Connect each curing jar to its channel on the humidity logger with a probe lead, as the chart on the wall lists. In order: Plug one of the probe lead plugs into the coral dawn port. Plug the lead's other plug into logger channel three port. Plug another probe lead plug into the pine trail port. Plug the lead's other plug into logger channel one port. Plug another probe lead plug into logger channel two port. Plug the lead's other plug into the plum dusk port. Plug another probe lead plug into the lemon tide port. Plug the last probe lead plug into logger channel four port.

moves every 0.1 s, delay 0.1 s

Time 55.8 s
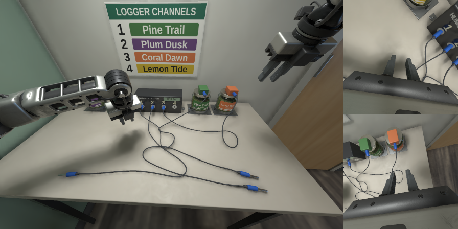C539 R577538342502591541600500495028e616516267 L450586342478592531581499559028e398541293

L479501471500482500500e485496487
L479501470500482500500e486489487
L479500470499482500500e484489485
L479500470499481500500e484489484
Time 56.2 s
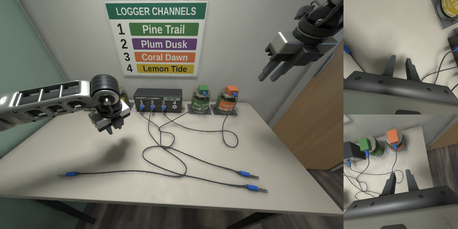C539 R577538342502591541600500495028e616516267 L441586329471593524562499578028e391539287

L479501470500481500500e485492483
L479501469500482500500
L479501470499482500500
L480501470499482500500
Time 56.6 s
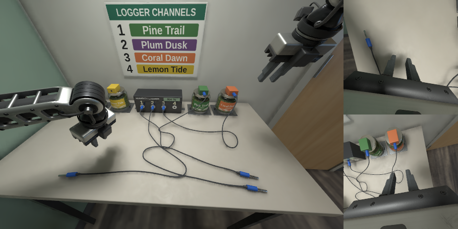C539 R577538342502591541600500495028e616516267 L432587316466593515538499592028e384537280

L480502470499481500500
L481504471500482500500
L483507474500483500500
L486511477500484500500
